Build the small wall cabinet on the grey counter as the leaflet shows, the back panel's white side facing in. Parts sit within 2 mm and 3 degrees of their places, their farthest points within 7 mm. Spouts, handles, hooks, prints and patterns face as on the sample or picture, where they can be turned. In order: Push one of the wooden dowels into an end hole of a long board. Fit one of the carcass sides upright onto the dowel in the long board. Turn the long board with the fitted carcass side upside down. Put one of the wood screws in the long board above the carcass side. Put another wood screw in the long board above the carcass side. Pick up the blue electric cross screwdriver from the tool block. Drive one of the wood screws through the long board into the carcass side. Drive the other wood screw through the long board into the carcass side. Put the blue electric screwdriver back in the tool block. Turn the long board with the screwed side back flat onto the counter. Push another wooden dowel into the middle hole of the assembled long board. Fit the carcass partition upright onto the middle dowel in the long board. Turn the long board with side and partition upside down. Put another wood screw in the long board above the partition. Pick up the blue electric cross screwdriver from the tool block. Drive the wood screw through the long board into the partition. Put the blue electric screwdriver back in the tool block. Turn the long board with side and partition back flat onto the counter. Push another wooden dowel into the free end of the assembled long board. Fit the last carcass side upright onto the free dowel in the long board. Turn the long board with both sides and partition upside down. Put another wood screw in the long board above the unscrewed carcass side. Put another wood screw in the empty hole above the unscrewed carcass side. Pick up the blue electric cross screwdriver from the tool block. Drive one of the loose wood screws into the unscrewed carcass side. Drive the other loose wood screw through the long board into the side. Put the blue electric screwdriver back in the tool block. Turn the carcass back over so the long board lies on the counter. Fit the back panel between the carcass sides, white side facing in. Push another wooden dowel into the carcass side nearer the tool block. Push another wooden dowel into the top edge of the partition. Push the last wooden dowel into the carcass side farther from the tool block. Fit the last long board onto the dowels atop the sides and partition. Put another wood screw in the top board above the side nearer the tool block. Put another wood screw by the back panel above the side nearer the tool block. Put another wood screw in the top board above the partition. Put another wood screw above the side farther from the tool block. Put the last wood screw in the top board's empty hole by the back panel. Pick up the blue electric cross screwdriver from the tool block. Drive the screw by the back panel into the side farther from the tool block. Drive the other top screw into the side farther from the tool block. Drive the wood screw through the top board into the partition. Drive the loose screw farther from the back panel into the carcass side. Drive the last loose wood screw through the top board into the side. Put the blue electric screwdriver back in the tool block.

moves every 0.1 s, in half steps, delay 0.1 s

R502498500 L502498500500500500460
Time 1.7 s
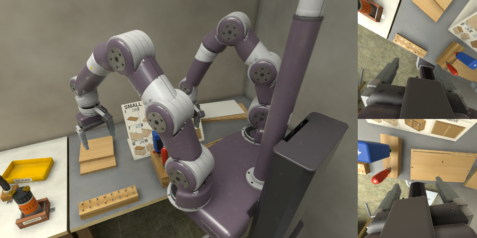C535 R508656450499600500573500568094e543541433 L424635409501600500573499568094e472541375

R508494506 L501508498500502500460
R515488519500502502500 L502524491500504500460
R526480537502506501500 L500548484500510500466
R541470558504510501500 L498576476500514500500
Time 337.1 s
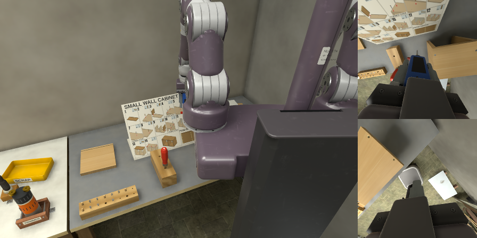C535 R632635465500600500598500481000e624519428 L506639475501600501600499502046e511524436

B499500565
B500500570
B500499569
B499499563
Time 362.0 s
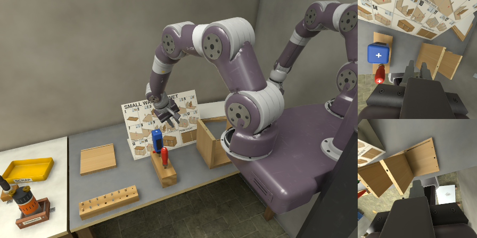C535 R603648486478598497596522516000e621534451 L491650455530589533582458539020e500541405

R564442461501498473500 L407494410485504514500
R547458474501498481500 L407506410485504514500
R529476484501498487500 L412520413485504514500
R515488492 L420542421485504514500
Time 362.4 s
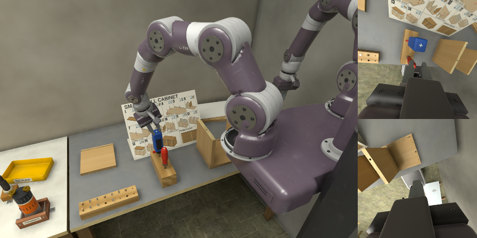C535 R617636478497600500598503518000e623520442 L471648437522595524586470540020e492538396

L429562429485502514500
R502500500 L434584436485502514500
L440596441485502514500
L445602444487504516500
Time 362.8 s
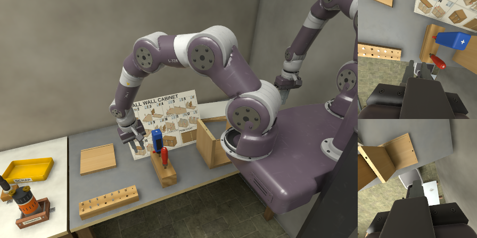C535 R618635477500600500598500518000e623519441 L455661422513598514590482541020e483548392

L447602445487504516500
L452592450487502514500
L458576457489502513500
L471556468492502510500
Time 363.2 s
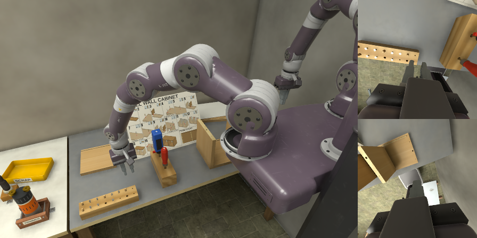C535 R618635477500600500598500518000e623519441 L443682411505600504592494540020e476568390

L483534482496500507500
L492514492
hold
hold
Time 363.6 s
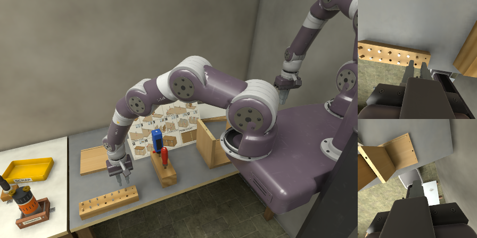C535 R618635477500600500598500518000e623519441 L439691406501600500592499539020e475577388

hold
hold
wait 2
R504498499 L504496499
hold
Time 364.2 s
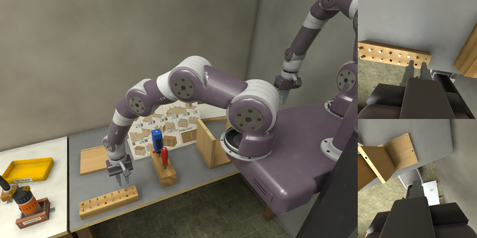C535 R618635477500600500598500518000e623519441 L438691406500600500592500539020e475577388

hold
hold
L500508502
L500520502
L503532503
